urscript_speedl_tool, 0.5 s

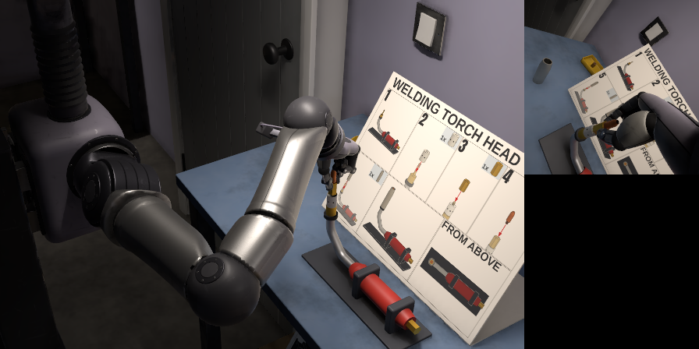R 115 717 981, 0 100 2, 64 -2 77, 3, tips 13 28 104, 13 50 105, 6 38 53, -9 36 47. Base. Camera 894, 0 58 81, 100 1 0

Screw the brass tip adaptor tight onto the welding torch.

speedl(in_tool([0.001, -0.003, -0.001, 0.03, -0.02, 2.05]), a=5)
rq_move(255)
set_thumb([0.000, 0.000, 0.000])
set_index([0.000, 0.000, 0.000])
set_middle([0.000, 0.000, 0.000])
set_ring([0.000, 0.000, 0.000])
set_base([0.000, 0.000, 0.000])
